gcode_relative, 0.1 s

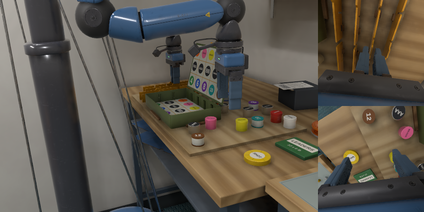R 315 -280 137, 0 0 -100, 22 97 0, 94. L 376 285 64, 0 0 -100, -1 100 0, 14. Base. Camera -80 -958 376, 27 91 -31, 95 -31 -6

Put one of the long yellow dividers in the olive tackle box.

T2 G91 G1 X-0.9 Y0.8 Z-6.1
